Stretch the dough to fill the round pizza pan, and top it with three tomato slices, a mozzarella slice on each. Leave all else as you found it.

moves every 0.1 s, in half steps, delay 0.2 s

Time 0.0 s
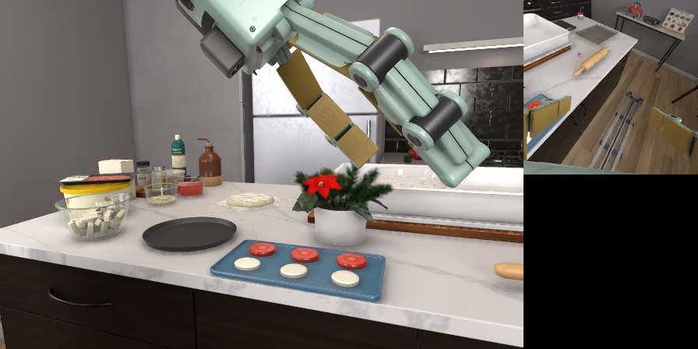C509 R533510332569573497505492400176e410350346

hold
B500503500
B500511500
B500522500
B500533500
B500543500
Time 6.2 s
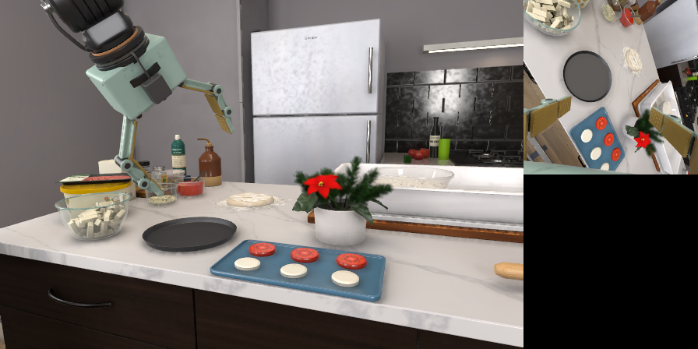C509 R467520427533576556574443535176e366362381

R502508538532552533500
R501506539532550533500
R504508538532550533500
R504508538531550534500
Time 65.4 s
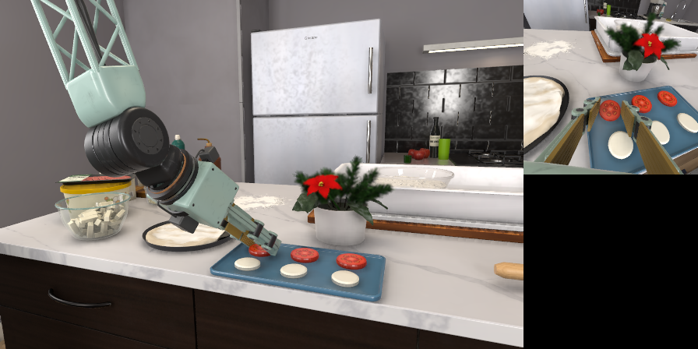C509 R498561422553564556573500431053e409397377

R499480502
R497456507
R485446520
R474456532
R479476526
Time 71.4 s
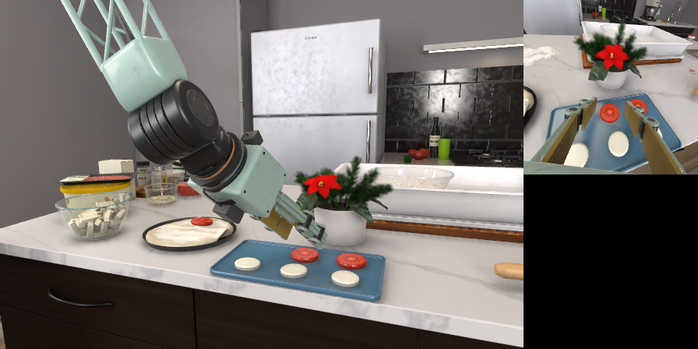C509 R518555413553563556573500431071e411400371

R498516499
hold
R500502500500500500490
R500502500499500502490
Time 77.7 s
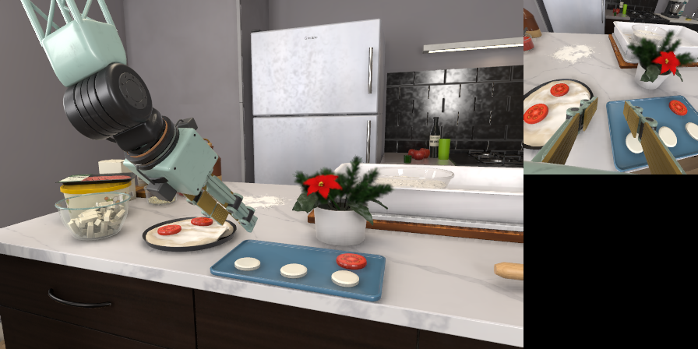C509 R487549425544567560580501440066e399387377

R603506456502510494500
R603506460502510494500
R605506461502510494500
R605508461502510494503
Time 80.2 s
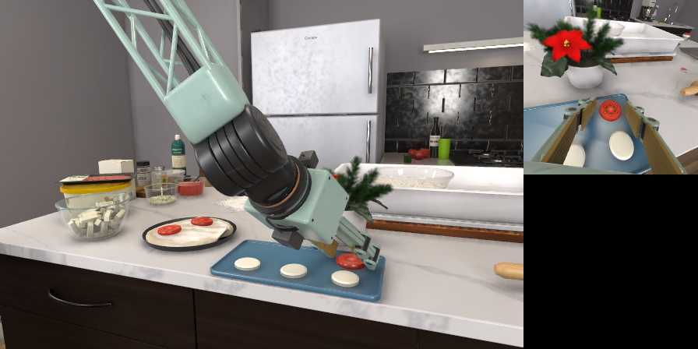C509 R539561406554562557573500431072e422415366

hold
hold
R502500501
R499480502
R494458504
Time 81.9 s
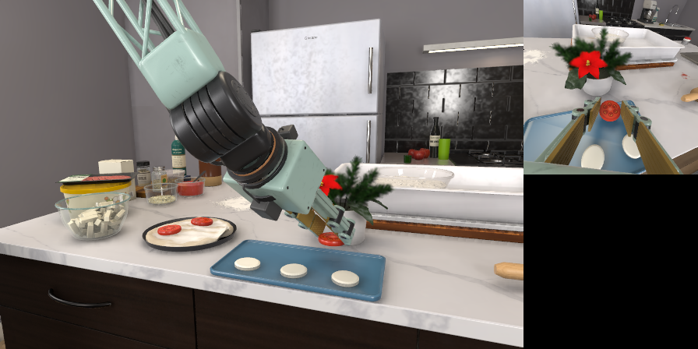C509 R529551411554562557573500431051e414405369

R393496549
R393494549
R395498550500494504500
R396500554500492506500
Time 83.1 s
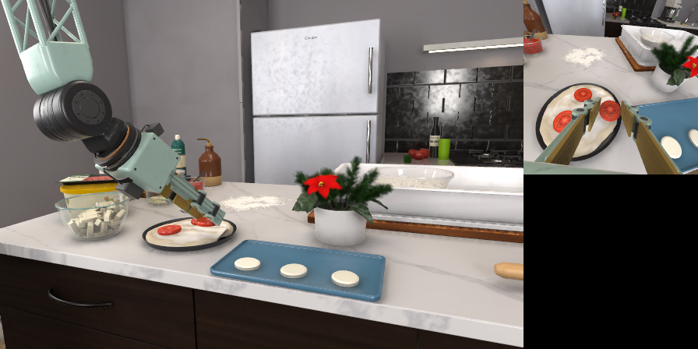C509 R467551442548565558578499437051e394382390

R500530500
hold
hold
hold
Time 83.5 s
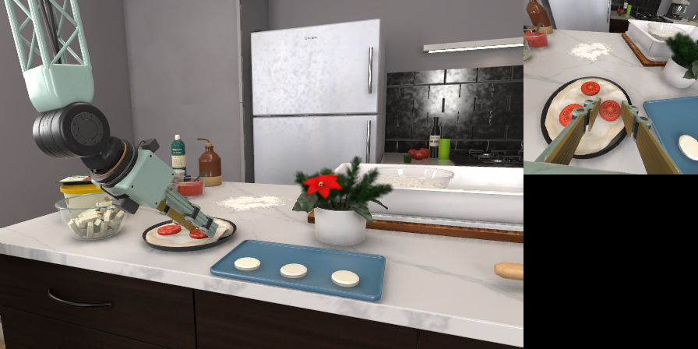C509 R464559444546566560579500439051e399387392

hold
hold
R500500500500500500515
hold
hold
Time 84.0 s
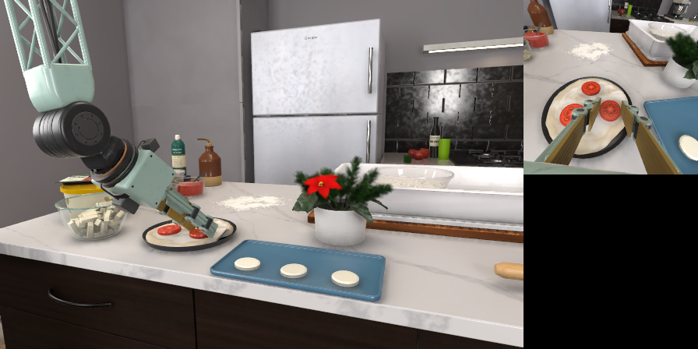C509 R464558444546566560580500439051e400387391

hold
R499494497
R496466483
R500442463
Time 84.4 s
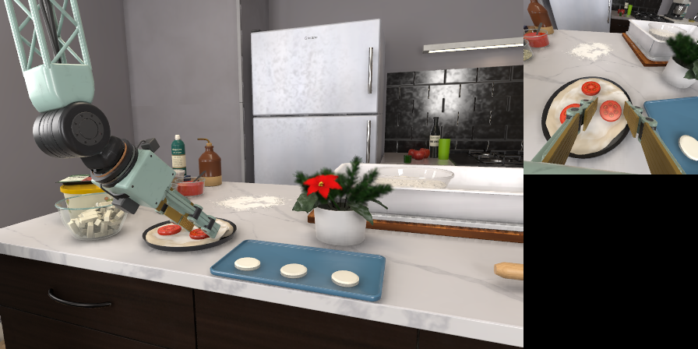C509 R464558444546566560580500439066e400387391

R518448436
R540478417
R556498406
R558502407500502500497
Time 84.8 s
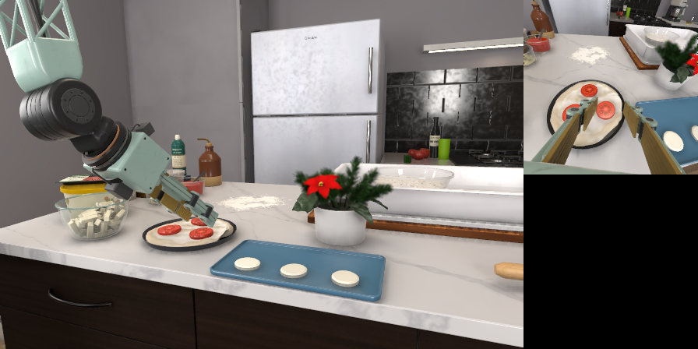C509 R464550437546566560579500439066e392381386

R562506411501508498500
R567512415501514498500
R571516417501516498500
R566516428499516497500
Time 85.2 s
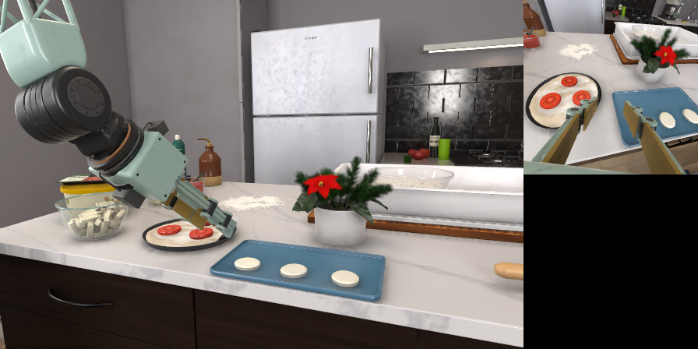C509 R475549420546566560579501439066e395384372

R542508457
R514502486
hold
hold
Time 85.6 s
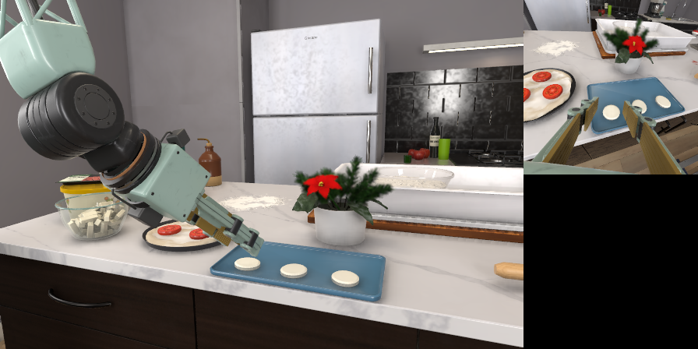C509 R488553403551565556574501432063e400389364

R508522508
R515542515
R514548514
R504534506
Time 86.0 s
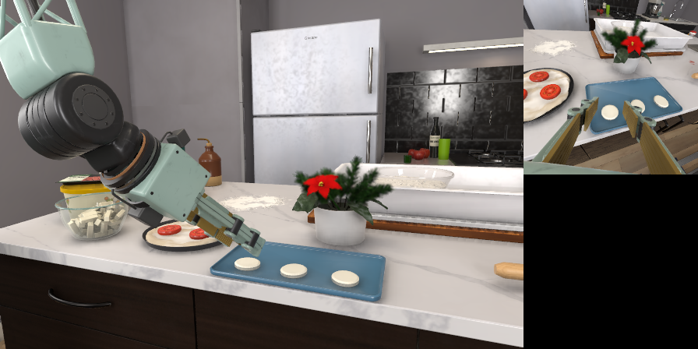C509 R489553404552565555573500431063e400390364

R500516500
hold
R499504502500500500490
R499504502500500500490
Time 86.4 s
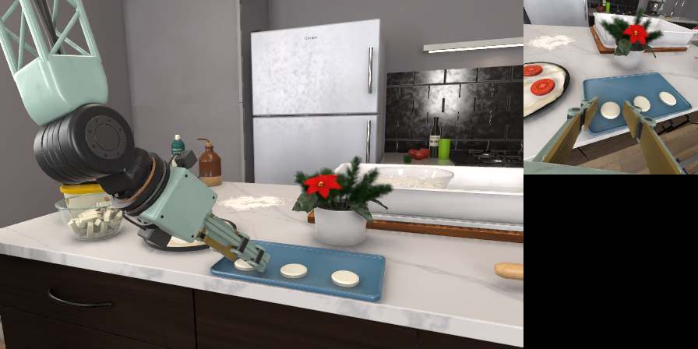C509 R491561405552565555573500431063e406395365

R499504502500500500490
R502504501500500500490
R502504501500500500490
R501504503500500500490
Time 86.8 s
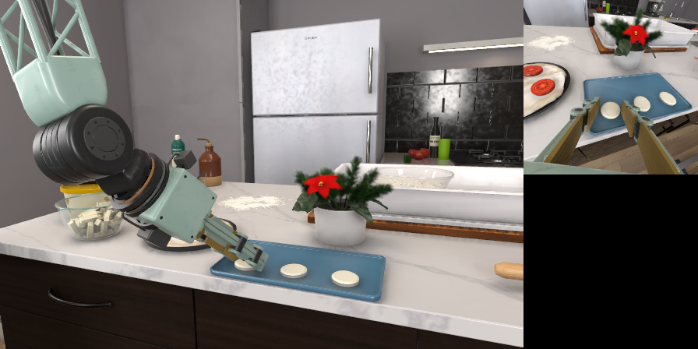C509 R491561405552565555573500431054e406395365

hold
hold
R499500502
R498480504
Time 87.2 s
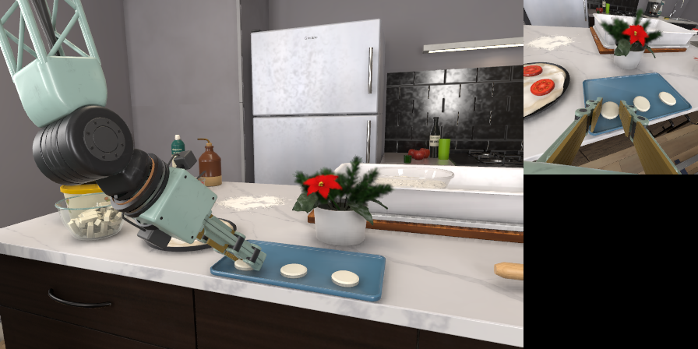C509 R491561405553564556573500431043e406395365

R497458507
R490446524
R485456537
R487476531
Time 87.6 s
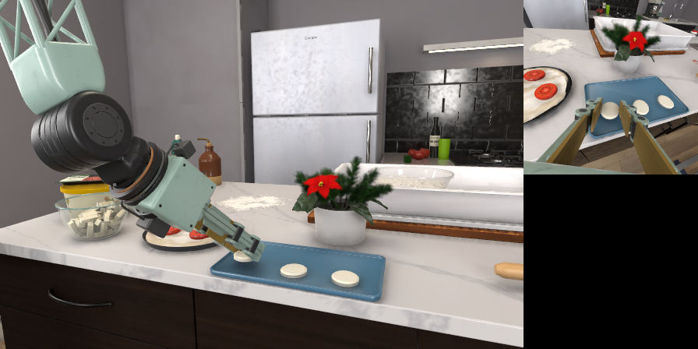C509 R490555406553564556573500431043e403392365

hold
hold
hold
R477492536
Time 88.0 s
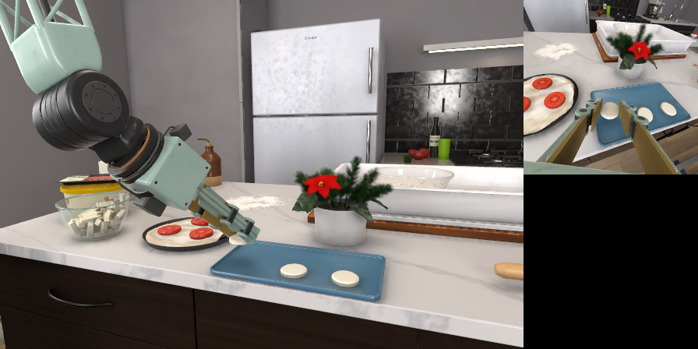C509 R488551411553565555572500431043e398387370

R455486572
R442482595
R443484591
R447488593499498502500
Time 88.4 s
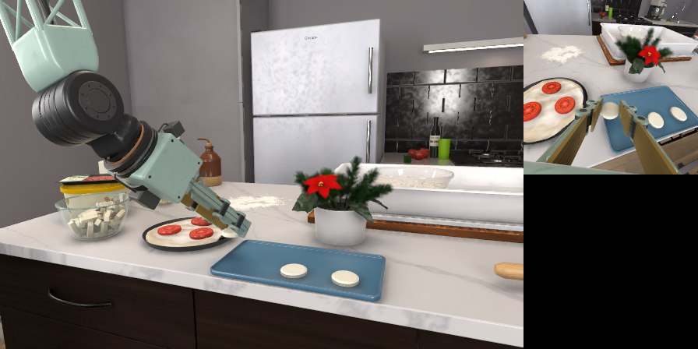C509 R484549418552564556573500431043e397385374

R450492596499496502500
R452498595501492503500
R456500597502488501500
R458504597502488501500
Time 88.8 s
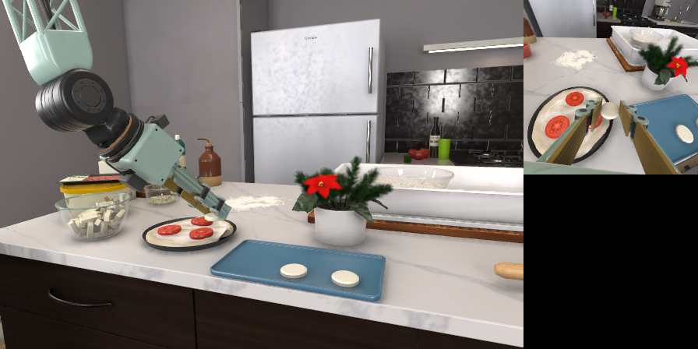C509 R471547440552565555573499432043e391380389

R460508598502488501500
R467522581501490503500
R476536559500492500500
R487544531
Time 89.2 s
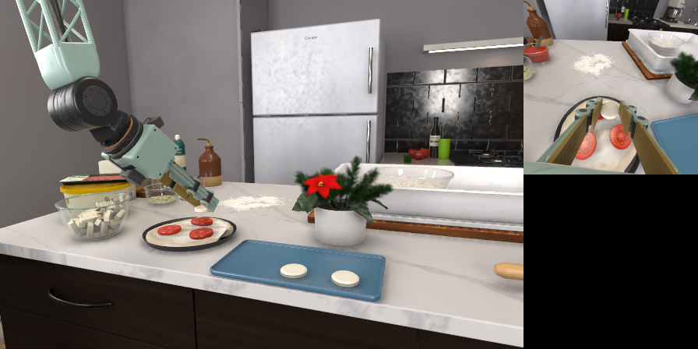C509 R463548460548565558578500437043e389379402

R495540511502496501500
R501522498
hold
R500500500
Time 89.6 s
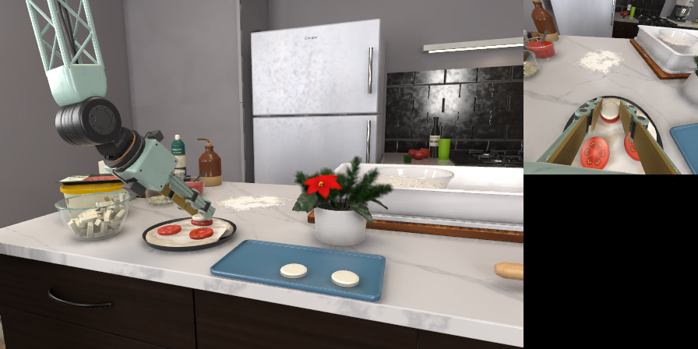C509 R460556466546566560579500439043e394385409

hold
hold
hold
R500500500500500500515
hold
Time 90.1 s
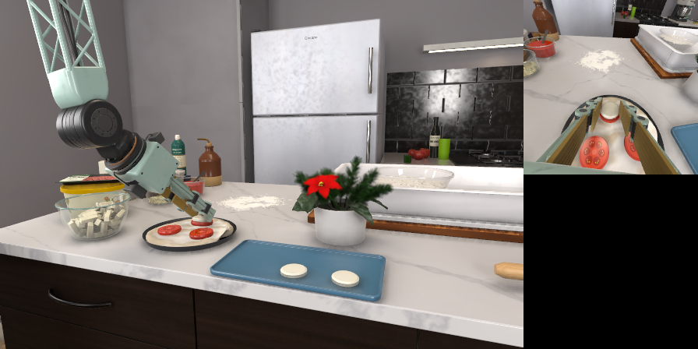C509 R460556466546566560580500439043e395386409

hold
hold
hold
hold
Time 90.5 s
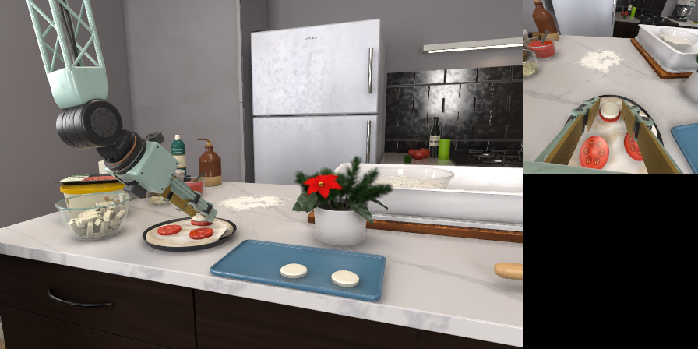C509 R460556466546566560580500439058e395386409

R500492496
R499464480
R503440460
R523452434
R548480414
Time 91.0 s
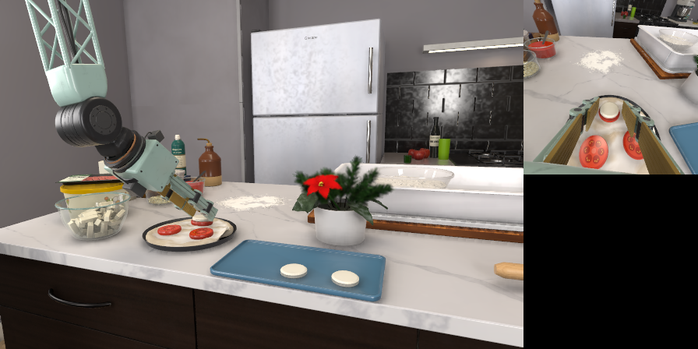C509 R460555465546566560580500439058e393384407

R566498404
R564498403
R564502403
R565504406
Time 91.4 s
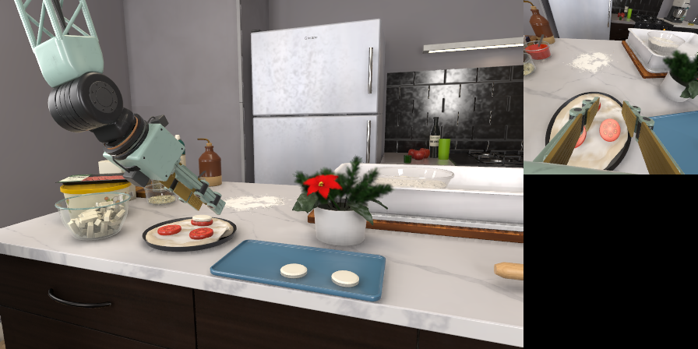C509 R469547448545566560580500440058e391380394

R568504409501504498500
R570506410499506497503
R571510410499510497503
R573510411501510498500
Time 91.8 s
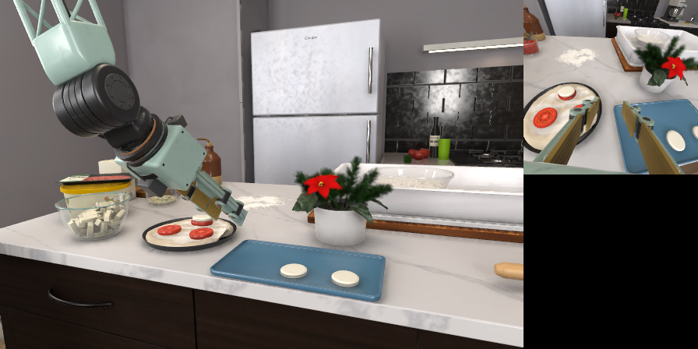C509 R482548429545565561580501440058e396384379

R574512414502512496500
R574514414500512496500
R575514416500512496500
R569514422499510497500
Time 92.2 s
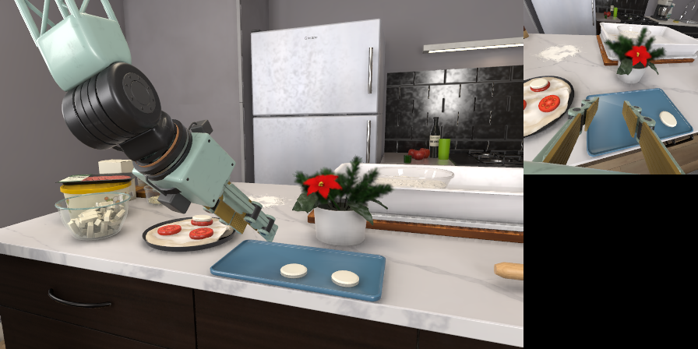C509 R497550410548565559577501436061e402391367

R544510451
hold
hold
R499498502499504497500
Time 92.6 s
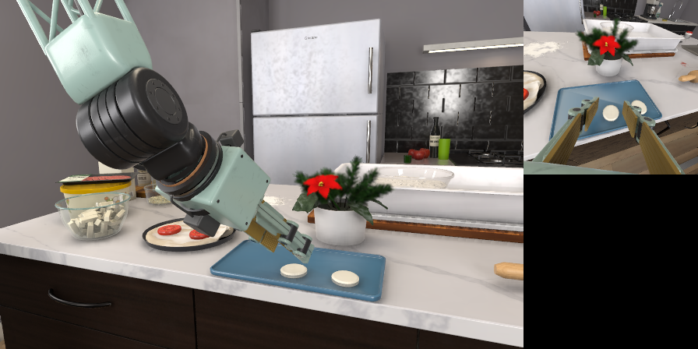C509 R510553395551564557574501433061e407397359

hold
hold
R505522509
R512542513
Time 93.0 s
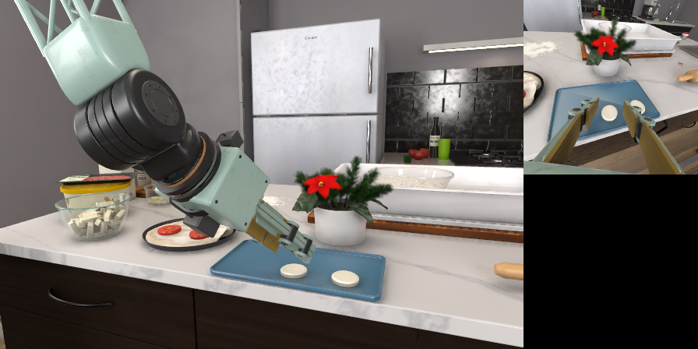C509 R510553395553564556573500431061e406397359

R513548512
R505534504
R500516500
hold
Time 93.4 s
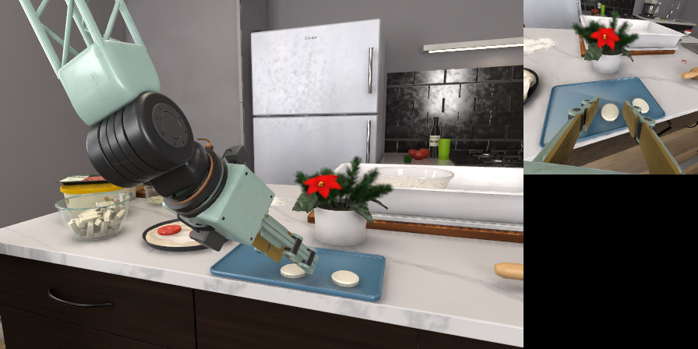C509 R512559397553564556573500431061e411402360

R499504502499500502490
R499504502499500502490
R499504502500500500490
R499504502500500500490
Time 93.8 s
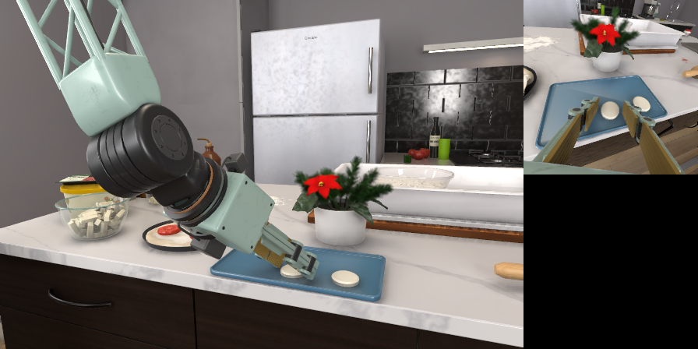C509 R512561397553563556573500431061e412403360

hold
hold
R500500500
R499480502
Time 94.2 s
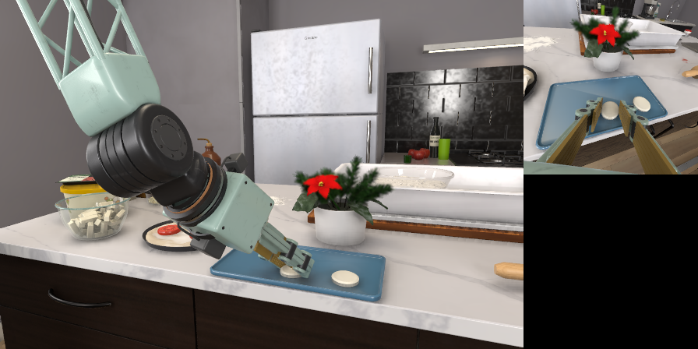C509 R512561397553563556573500431042e412403360

R496458505
R480446518
R470456526
R476476522
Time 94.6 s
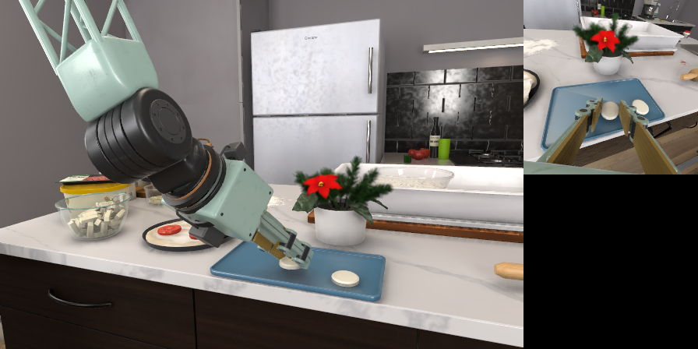C509 R511555397553563556573500431042e410400360

hold
R500500500
hold
hold
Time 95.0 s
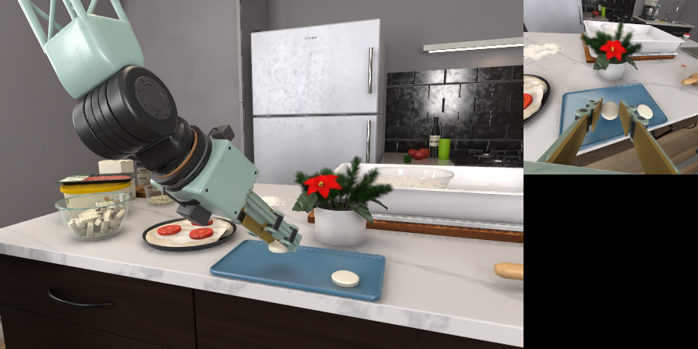C509 R507551401553564555572500431042e405394364

hold
R466496525
R431490547
R410484562
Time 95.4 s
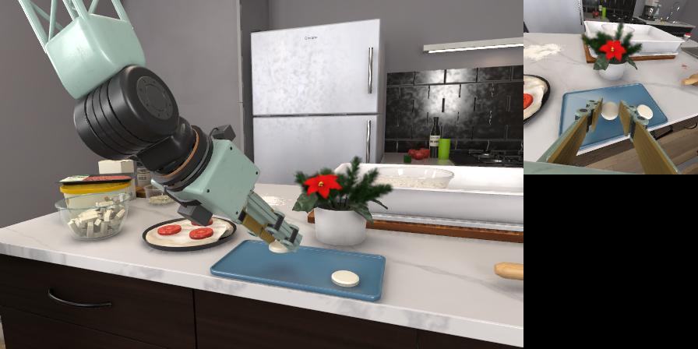C509 R507551401553564556573500431042e405394363

R412488561
R414490562
R413490564
R416492563
